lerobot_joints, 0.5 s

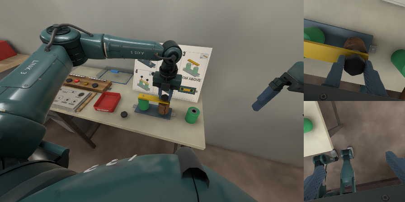R joints 119 63 -96 116 -69 102 -125, 373 -267 248, -1 0 -100, 0 -100 0, 110. L joints 100 23 -101 92 -82 83 69, 471 61 119, 1 1 -100, 1 -100 -1, 34. Torso joints 389. Base. Head 16 46. Camera 107 22 468, 67 19 -72, 27 -96 0
{"right_j1.pos": 118.7, "right_j2.pos": 62.6, "right_j3.pos": -96.1, "right_j4.pos": 116.3, "right_j5.pos": -69.2, "right_j6.pos": 101.8, "right_j7.pos": -125.0, "right_grip.pos": 100, "left_j1.pos": 100.0, "left_j2.pos": 22.6, "left_j3.pos": -100.8, "left_j4.pos": 92.3, "left_j5.pos": -81.6, "left_j6.pos": 82.9, "left_j7.pos": 69.1, "left_grip.pos": 31, "t1.pos": 389.3, "forward.pos": 0.0, "left.pos": 0.0, "turn_left.pos": 0.0, "pan.pos": 15.9, "tilt.pos": 46.1}

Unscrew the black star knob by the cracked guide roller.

{"right_j1.pos": 118.7, "right_j2.pos": 62.6, "right_j3.pos": -96.1, "right_j4.pos": 116.3, "right_j5.pos": -69.2, "right_j6.pos": 101.7, "right_j7.pos": -124.9, "right_grip.pos": 100, "left_j1.pos": 101.6, "left_j2.pos": 22.6, "left_j3.pos": -102.6, "left_j4.pos": 92.1, "left_j5.pos": -79.7, "left_j6.pos": 81.3, "left_j7.pos": 131.6, "left_grip.pos": 1, "t1.pos": 389.3, "forward.pos": -0.2, "left.pos": 0.1, "turn_left.pos": 0.0, "pan.pos": 15.8, "tilt.pos": 46.0}
